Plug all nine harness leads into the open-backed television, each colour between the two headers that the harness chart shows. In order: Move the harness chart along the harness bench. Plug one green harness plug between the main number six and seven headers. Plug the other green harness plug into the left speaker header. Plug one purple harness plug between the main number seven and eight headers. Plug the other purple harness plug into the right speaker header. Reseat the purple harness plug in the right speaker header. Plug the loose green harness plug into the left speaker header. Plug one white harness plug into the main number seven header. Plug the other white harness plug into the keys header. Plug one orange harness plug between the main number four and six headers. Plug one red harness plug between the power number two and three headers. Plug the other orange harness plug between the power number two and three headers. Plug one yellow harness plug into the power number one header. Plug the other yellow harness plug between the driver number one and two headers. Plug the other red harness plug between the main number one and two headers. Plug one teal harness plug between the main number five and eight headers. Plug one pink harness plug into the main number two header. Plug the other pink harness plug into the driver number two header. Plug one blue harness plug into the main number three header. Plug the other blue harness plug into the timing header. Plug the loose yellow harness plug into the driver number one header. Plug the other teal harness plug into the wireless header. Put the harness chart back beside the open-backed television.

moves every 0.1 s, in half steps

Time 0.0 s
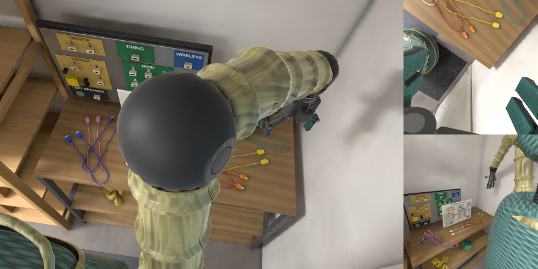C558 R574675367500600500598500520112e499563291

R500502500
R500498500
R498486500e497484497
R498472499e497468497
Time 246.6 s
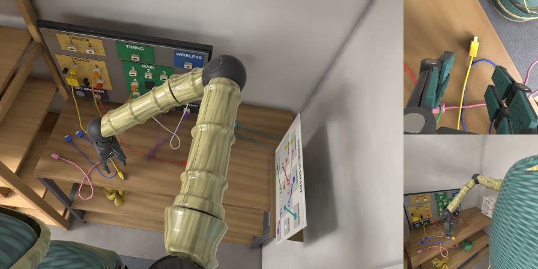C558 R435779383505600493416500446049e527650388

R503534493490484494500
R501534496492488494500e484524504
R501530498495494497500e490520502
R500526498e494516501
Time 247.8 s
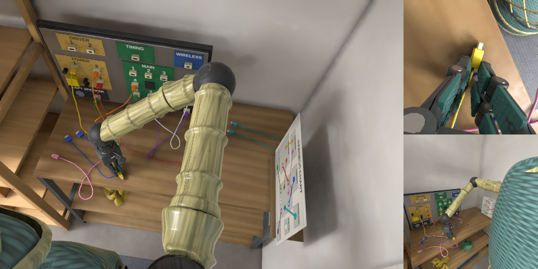C558 R435790382509599487421499438011e522658389

R500502500
hold
hold
R500486500
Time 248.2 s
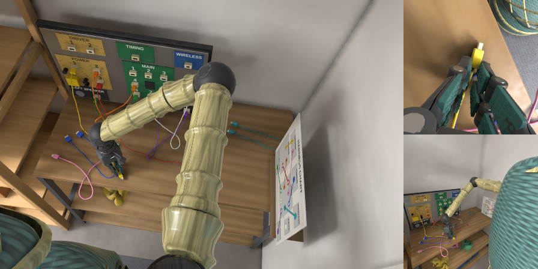C558 R435790382509599487421499438011e522658389

R498466500
R495448505502510501500e521464495
R492440510502526501500e525460492
R486444520505546505500e529464491
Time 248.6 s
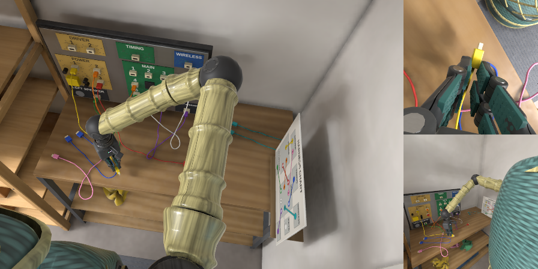C558 R434779384506599488414499449011e525651388

R480452527506562507500e529472491
R475452533504570509500e529474491
R474456531503572512500e535480490
R477456532501574514500e538482489
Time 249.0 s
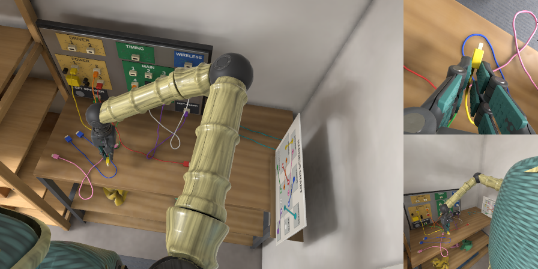C558 R429768390494599491400493500011e532647387

R477456532499574515500e532478488
R477456532497572515500e534480488
R474456531494572518500e536486487
R475454533492572520500e538488487
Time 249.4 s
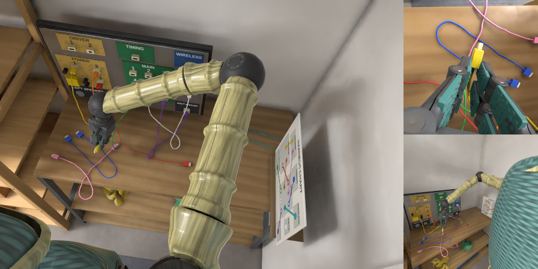C558 R424759397480598495413484546011e538643384

R477456532491572523500e536488485
R476454530487572524500e534488486
R474454531484570526500e536492485
R475454533482568529500e536496485
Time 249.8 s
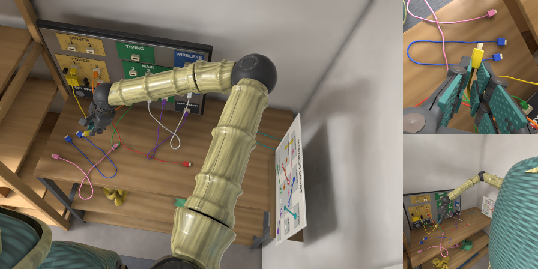C558 R418748404460592502459480589011e545642382

R477456532480566529500e538506487
R476454530477566532500
R477456532473564535500
R474456531469560536500e534512486
